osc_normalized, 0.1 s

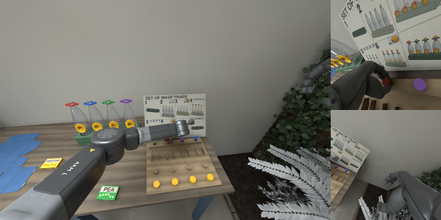R 378 -441 481, 0 0 -100, 100 -8 0, 52, tips 15 13 124, 24 80 125, 7 80 125, -10 40 66, -21 39 59. L 558 -21 56, 0 0 -100, -79 -61 0, 9, tips 15 -35 124, 24 -59 125, 6 -60 125, -10 -40 59, -21 -40 54. Base. Head 0 36. Camera 83 -3 644, 81 0 -59, 0 -100 0

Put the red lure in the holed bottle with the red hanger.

[0.000, 0.000, 0.000, 0.000, 0.000, 0.000, -0.08, 0.000, 0.000, 0.000, 0.000, 0.000, 0.000, 0.000, 0.000, 0.000, 0.000, 0.000, 0.000, 0.000, 0.000, 0.000, 0.000, 0.000, 0.052, 0.000, 0.000, 0.000, 1.00, 0.000, 0.000, 0.000, 0.000, 0.000, 0.000, 0.000, 0.000, 0.000, 0.000, -0.006, -0.007, -0.002, -0.003, -0.006, 0.000, 0.000, 0.000, 0.000, 0.000]
